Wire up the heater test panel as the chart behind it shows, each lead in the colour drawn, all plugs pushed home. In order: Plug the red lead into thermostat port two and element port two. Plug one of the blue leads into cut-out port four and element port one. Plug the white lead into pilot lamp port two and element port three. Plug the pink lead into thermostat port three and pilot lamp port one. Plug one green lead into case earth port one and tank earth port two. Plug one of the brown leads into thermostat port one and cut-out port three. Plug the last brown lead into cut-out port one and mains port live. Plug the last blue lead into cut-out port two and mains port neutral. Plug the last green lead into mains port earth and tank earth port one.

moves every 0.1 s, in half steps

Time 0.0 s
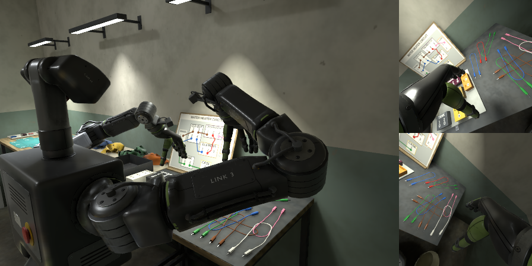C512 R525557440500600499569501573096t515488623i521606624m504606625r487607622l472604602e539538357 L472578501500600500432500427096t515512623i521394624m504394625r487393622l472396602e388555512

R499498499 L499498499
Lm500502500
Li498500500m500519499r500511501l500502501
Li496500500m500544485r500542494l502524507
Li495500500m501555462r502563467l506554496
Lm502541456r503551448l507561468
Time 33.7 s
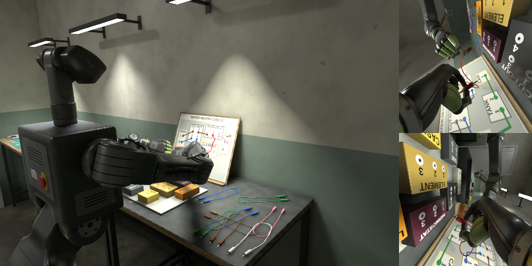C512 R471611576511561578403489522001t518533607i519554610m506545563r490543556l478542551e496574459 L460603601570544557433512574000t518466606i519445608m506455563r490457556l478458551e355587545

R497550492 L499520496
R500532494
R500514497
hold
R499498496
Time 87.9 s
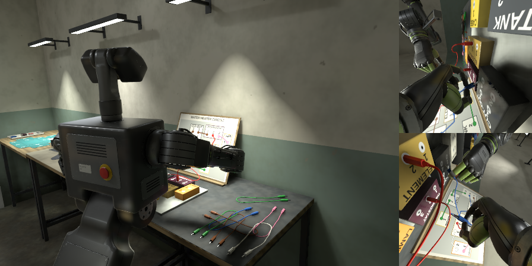C512 R475600565569544558440489579000t518535606i519555608m507545563r490543556l478542551e528578487 L449619584570561536447511584000t519465606i523445608m507455563r490457556l478458551e352592537

L499500496503500494500
L499498496504498493500
L500498497504498493500
L499500496504500493500
L499500496503500494500
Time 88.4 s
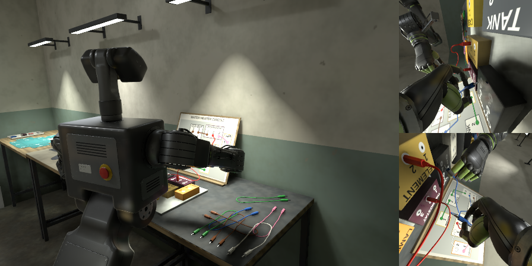C512 R475600565569544558440489579000t518535606i519555608m507545563r490543556l478542551e528578487 L449620584574555539447511584000t519465606i523445608m507455563r490457556l478458551e351594535

L500498497504498496500
hold
L500498497501500499500
hold
hold
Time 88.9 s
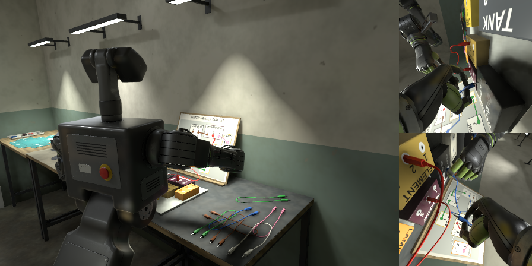C512 R475600565569544558440489579000t518535606i519555608m507545563r490543556l478542551e528578487 L449620584575552540447511584000t519465606i523445608m507455563r490457556l478458551e350595534

hold
L499502496
L499508496
L500508497
L500508497
hold
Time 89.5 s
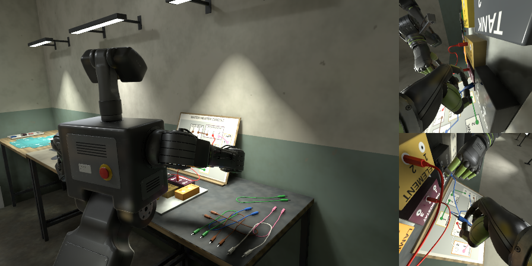C512 R475600565569544558440489579000t518535606i519555608m507545563r490543556l478542551e528578487 L449621584575552540447511584000t519465606i523445608m507455563r490457556l478458551e351596533

L499502496
L497498494
R500498497 L494496494
L490496493
L489494492t504490495
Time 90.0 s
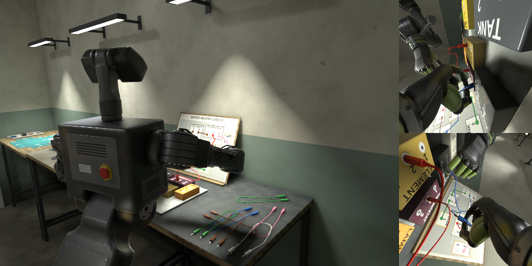C512 R475600565569544558440489579000t518535606i519555608m507545563r490543556l478542551e528578487 L448621583575552540447511584000t518465606i523445608m507455563r490457556l478458551e349596532

L484496490
L483498489
L484500487
L484500490
L490500493
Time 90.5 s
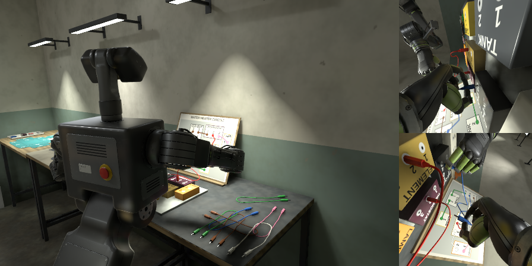C512 R475600565569544558440489579000t518535606i519555608m507545563r490543556l478542551e528578487 L444621581575552540447511584001t520466607i523444609m507455563r490457556l478458551e346594530

L497502494e494494500
L499504496
L499506499
L500508497
hold
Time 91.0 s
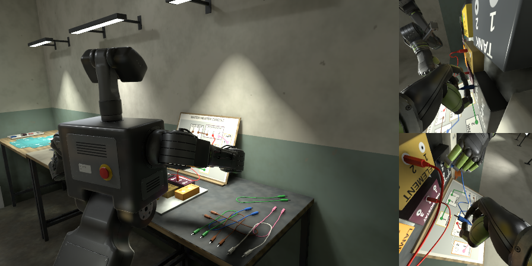C512 R475600565569544558440489579000t518535606i519555608m507545563r490543556l478542551e528578487 L443622581575552540447511584001t520466607i523444609m507455563r490457556l478458551e345594530

L499504496
hold
hold
hold
hold
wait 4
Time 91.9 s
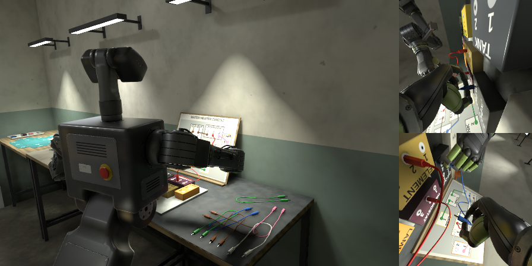C512 R475600565569544558440489579000t518535606i519555608m507545563r490543556l478542551e528578487 L443622581575552540447511584001t520466607i523444609m507455563r490457556l478458551e345594530

L499502499t502487493i498514490r500500501
L497502500t503478487i500521484m500500501l500501501
L497506500t505472480i503526477
L497508500i505525478
L499512499t506472480i506525479l501500499
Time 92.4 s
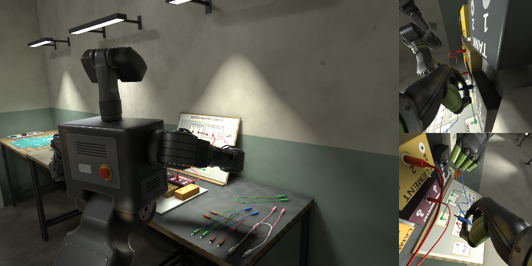C512 R475599565569544558440489579000t518535606i519555608m507545563r490543556l478542551e528578487 L443623581575552540447511584000t518465606i519444608m507455564r490457557l478459552e345594530

L500516497m500500499r500500499
L500522497
L500526497
Rt501508497i502490494 L499522499
L496516499
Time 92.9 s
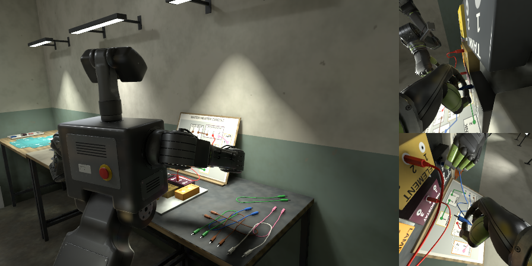C512 R475600565569544558440489579001t518534606i519555608m507545563r490543556l478542551e528578487 L443624581575552540447511584000t518464606i518443608m507455563r490457556l479459551e346595530

Lt504474480i507527478l500499500
L499514499
L500514497
hold
hold
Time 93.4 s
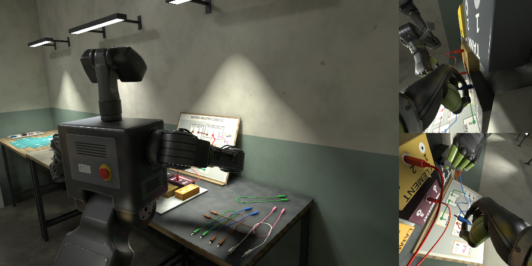C512 R475599565569544558440489579001t518534607i519555608m507545563r490543556l478542551e528578487 L443625581575552540447511584000t517463606i518443609m507455563r490457556l478458551e346595530

hold
hold
R497498500501494501500 L500508497t504478485i506525482r499499500
R492498500500486503500 L500502497t503484490i504518488
R486500500494476506500 Lt501494497i501507497r500500499
R483500500492470509500 L500502497t500501500i500499500r501501500
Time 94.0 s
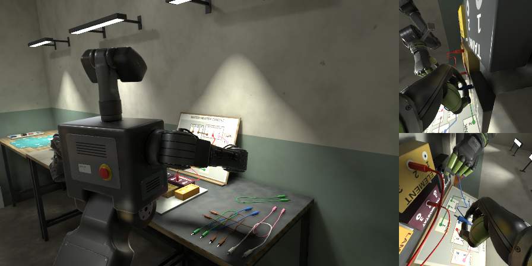C512 R472600566559547566430489571001t518534607i519555608m507545563r490543556l478542551e531577486 L443624581575552540447511584000t517464606i518443609m507455563r490457556l478458551e346595530

R482498499489468511500 Lt500503500i500497500
R483498500486470514500 Lt500505500i499495500
R484500502482470516500 Lt501510502i499491499m500501505r499500503l500502503
R484500502480470514500e523458494 L500494497t501507501i499492499m500501506r499501503l500501503
R483498500479468513500 L490482490t501503500i500496499m500500506r500502507l501502506
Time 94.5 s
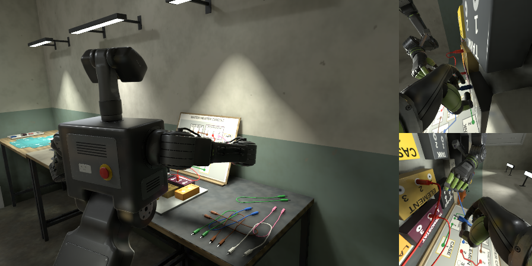C512 R466601567532564570414489550001t518534607i519555608m507545563r490543556l478542551e538569482 L442625581575553540447511584013t517473607i517433608m507456568r490458559l478459553e346595530

R480500500479468513500 L480468486500502500500m500500506r500500504l500501504
R480500500480468511500 L483448492499508501500i500501500m500500505r500500503l500500503
R477500500483466509500 L496432501499516504500i500501500m500500504r500500502l500500502
R477500500486466506500 L527436527497524506500r500500502
R477500500489464503500 L558454549496530510500r500500502e607482580
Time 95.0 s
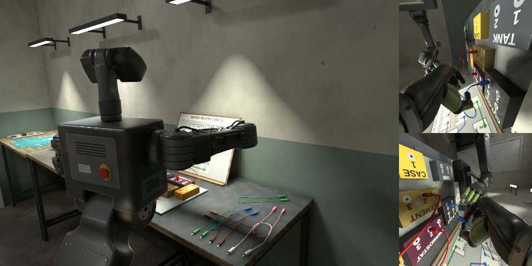C512 R459602567506576564403489522001t518534607i519555608m507545563r490543556l478542551e539554484 L443611583578556528459512591012t518472607i517434608m507456574r490459564l478460558e348590535

R479500502494466503500 L571474556499530510500r500500502l501500501e627474579
R482498502500470503500e482472516 L568488553500526508500
R479498499504470501500 L556494540499520507500r500501501
R474500495507466501500 L541496529500516506500l500501501
R474500495510464501500 L523496517
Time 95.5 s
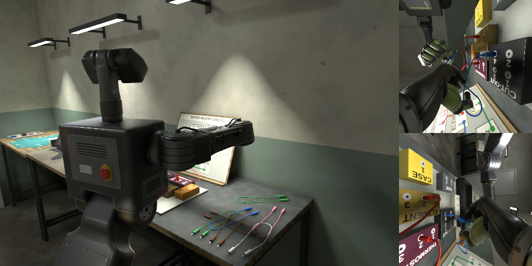C512 R453603568486575565401488492001t518534607i519555608m507545563r490543556l478542551e536552487 L459609595579561510479512597012t518472607i517434608m507456574r490460566l479461559e379582552

R475502497513466501500 L509498506500502503500
R476502499516468501500
R476500499517468503500
R477500500516466504500e473548507
R480500500513466504500
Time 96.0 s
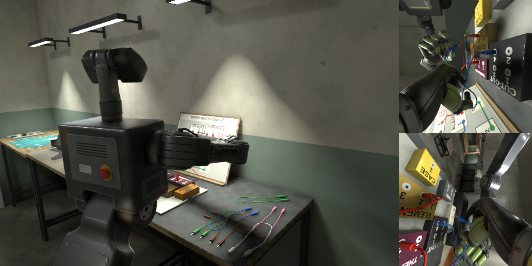C512 R445603569463565566409489460001t518534607i519555608m507545563r490543556l478542551e532569488 L459609596578561510479511597012t518472607i517434608m507456574r490460566l479461560e382581552

R477502500510466504500
R476504499507466504500t500510496i502491494 L501498496
R474514495506468503500
R473530490503472500500 Li500501500
R474546486500480500500
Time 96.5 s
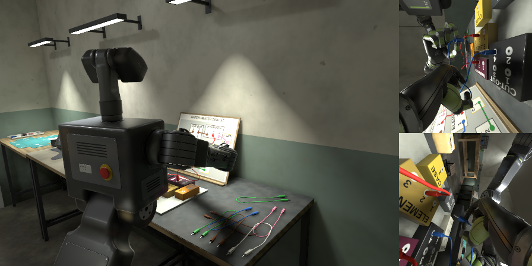C512 R437608567443561555425489435001t518534607i519555608m507545563r490543556l478542551e520577493 L459609596578561510479511597012t518472607i517434608m507456574r490460566l479461560e382581552

R477550483500490500500e476524502
R486548483e489520497
R490538485
R494522489
R497506494
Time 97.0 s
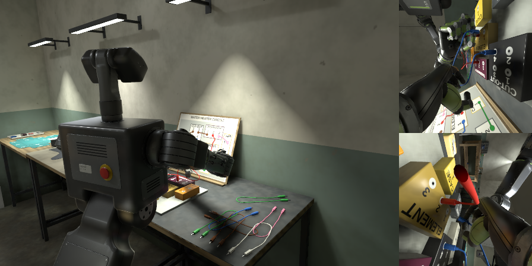C512 R434619564442561554426489433001t517534607i520555608m507545563r490543556l478542551e517582492 L459609596578561510479511597012t518472607i518434608m507456574r490460566l479461560e382581552

hold
R500498497
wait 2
R501498496
R504502493
R504508490
R506508489 Li500499499
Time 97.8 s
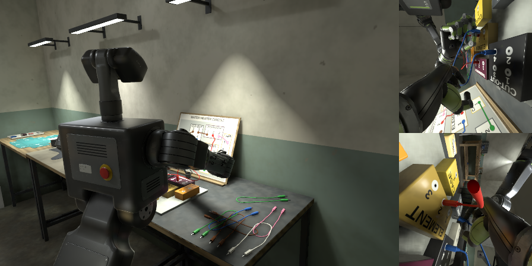C512 R434620563442561554426489433001t517534607i520555608m507545563r490543556l478542551e518583491 L459609596578561510479511597012t518472607i518434608m507456574r490460566l479461560e382581552

R506508489
R504506493 Li499499500
R501502496 Li499500500
R500502497
R500504497
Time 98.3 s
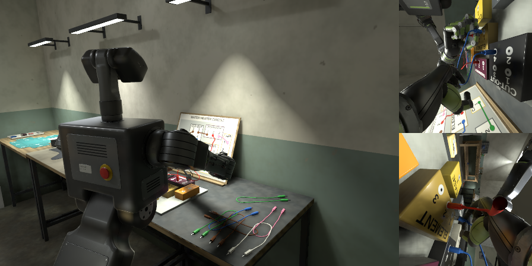C512 R435622562442561554426489434001t517534607i520555608m507545563r490543556l478542551e518584490 L459609596578561510479511597012t518472607i517433607m507456574r490460566l479461560e382581552

R501506496 Li500501500
R501506496t502510495
hold
R503502497
R506500494
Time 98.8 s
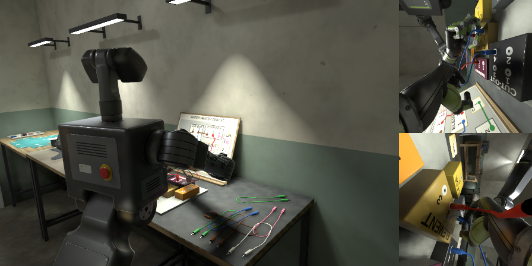C512 R435623562442561554426489433000t518534606i520555608m507545563r490543556l478542551e518585490 L459609596578561510479511597012t518472607i517434607m507456574r490460566l479461560e382581552

R506498491
R508498489
R508496486
R510498484
R510498484
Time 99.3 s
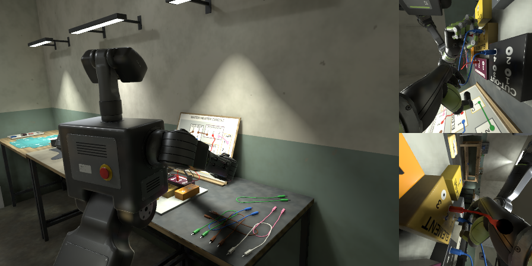C512 R436622561442561554426489433000t517535606i519555608m507545563r490543556l478542551e520585489 L459609596578561510479511597012t518472607i517434607m507456574r490460566l479461560e382581552

R511500483
R510500484
R508502489
R503504491
R501504496
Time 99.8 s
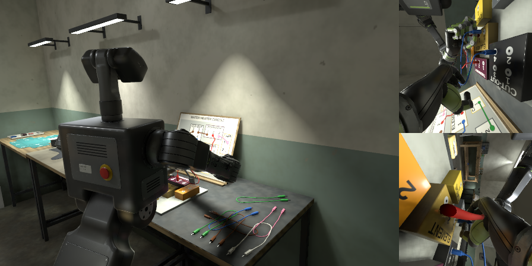C512 R438622558442561554426489434001t517534607i519556608m507545563r490543556l478542551e523586486 L459609596578561510479511597012t518472607i517434607m507456574r490460566l479461560e382581552

R501506496
R500508497
R499508496
R499504496
hold
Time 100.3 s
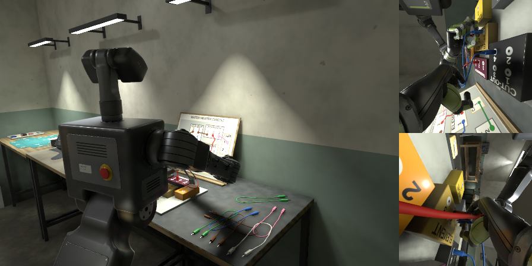C512 R438623558442561554426489434001t517534606i519556608m507545563r490543556l478542551e523587486 L459609596578562510479512597012t518472607i517434607m507456574r490460566l479461560e382581552

hold
hold
hold
hold
hold
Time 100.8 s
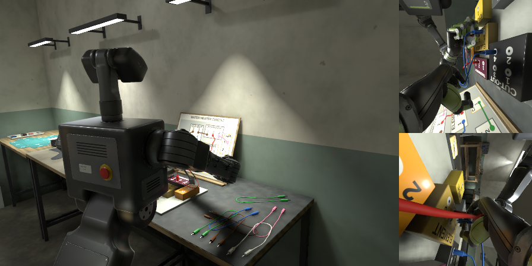C512 R438624558442561554426489434001t517534606i519556608m507545563r490543556l478542551e523587486 L459609596578561510479511597012t518472607i517434607m507456574r490460566l479461560e382581552

hold
hold
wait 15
R500502497t503517490i503484490m500500501r500500501l501500501
R501504499t504525483i504477482
R501508499t505528480i506475479
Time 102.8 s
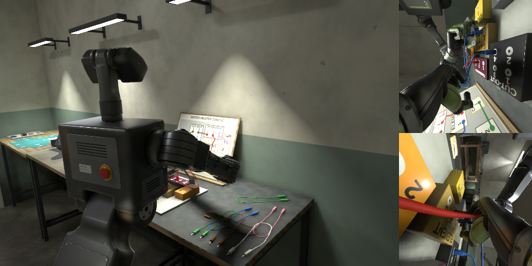C512 R439624558442561554426489433000t517535606i519556608m507545564r490543557l478542552e522587487 L459609596578561510479511597012t518472607i517434607m507456574r490460566l479461560e382581552

R501512499m500500499r500500499e494500503
R500518497l500500499
R501520496
R501524496r500501499
R501520496
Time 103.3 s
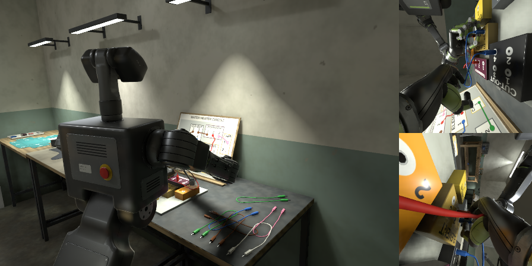C512 R438625558442561554426489433000t516536606i518557609m507545563r490543556l478542551e522587487 L459609596578562510479511597012t518472607i517434607m507456574r490460566l479461560e382580552

R503520497
hold
hold
R501518496
hold
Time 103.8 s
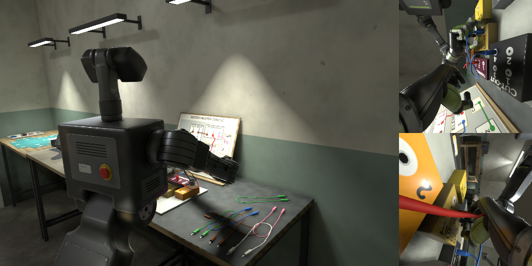C512 R439626558442560554426488433000t515536605i518557609m507545563r490543556l478542551e521587487 L459609595578562510479511597012t518472607i517434607m507456574r490460566l479461560e382580552

hold
hold
hold
hold
hold
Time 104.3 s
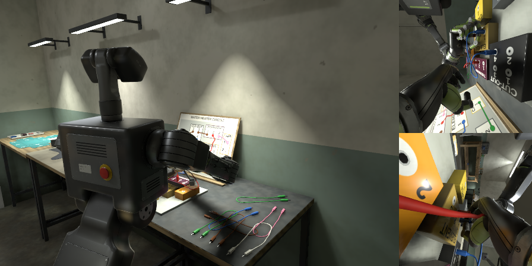C512 R439626558442560554426489433000t515536605i518557609m507545563r490543556l478542551e522587487 L459609595578561510479511597012t518472607i517434607m507456574r490460566l479461560e382580552

hold
hold
hold
hold
hold
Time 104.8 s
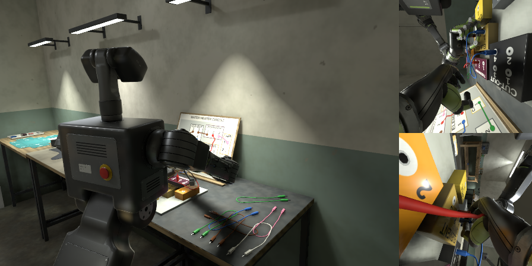C512 R439626558442560554426489433000t515536605i518557609m507545563r490543556l478542551e522587487 L459609595578561510479511597012t518472607i517434607m507456574r490460566l479461560e382580552

R501510496
R501502496
Rt505519488i505480485m500500502r500499502l500499501
Rt503504497i501496495m500499507r500499504l501498505
Rt502494502i499508499m500498508r500496507l501498508
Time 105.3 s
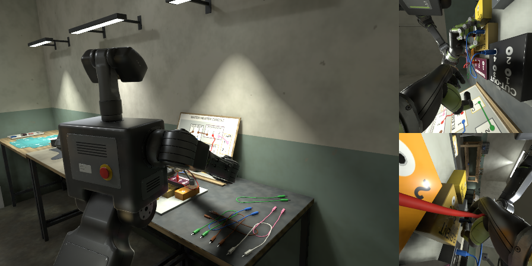C512 R439625558442561554426489433000t516536605i518557608m507544567r490542559l478540554e522587487 L459609596578561510479511597012t518472607i517434607m507456574r490460566l479461560e382580552

Rt502491501i499510499m500499506r500498507
R500500497t502490502i499510501r500499505
Rt500495500i499504500m500501504r500501504l500500502
Rt500499500r500500503
Rt500501500i500499500r500500503
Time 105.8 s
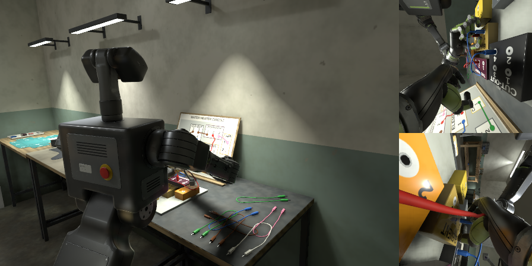C512 R439626558442561554426489434013t517527607i517567608m507543573r490540566l478539560e522587486 L459609596578562510479511597012t518472607i517434607m507456574r490460566l479461560e382580552

Rt500501500
Rm499500501
hold
R501496496 L500494497
R507484490 L503482491501494501500
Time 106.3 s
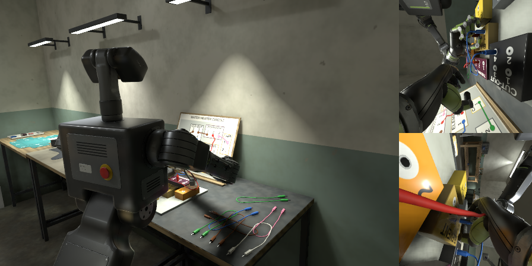C512 R439626558442561554426488434012t518528607i517566608m506543574r490540567l479539560e522587486 L459608596578562510478511597012t518472607i517434607m507456574r490460566l479461560e382580552

R517468483 L505466483501488504500
R522450474499506499500r500500499e542470488 L510452470501480507500
R527436470496510496500 L515442456503474508500
R527418467493516493500 L521448442502470510500
R527408464490522490500 L523458433500468508500
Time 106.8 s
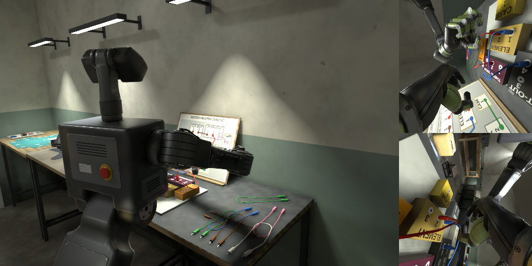C512 R446609551450566557420489442012t517528607i517566608m506543574r490540566l479539560e534578482 L463596586568567529456507589012t518472607i517434607m507456574r490460566l479461560e369582550

R534414454487526490500e561424470 L528472423499470510500
R542426443484528493500e563422456 L530482415499470510500
R552450430484528496500e562432440 L533490409499468510500
R559470420483528497500e559446426 L533492409496468510500
R563486413482526502500e554466410 L532492413496472510500
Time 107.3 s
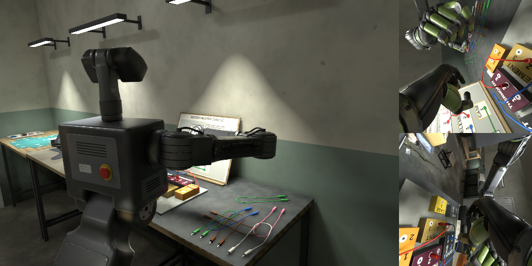C512 R460595534469576557407488466012t517528607i517566608m506543574r490540566l479539560e551558468 L471593565550574546431502572012t518472607i517434607m507456574r490460566l479461560e363580549

R563494413482524504500 L528494423497474509500
R564498415483524506500 L522494443497478506500
R563500416483522509500 L514496463497486503500
R561500415482522513500 L504496482499494501500
R561500415483522514500e511494366 L500498494
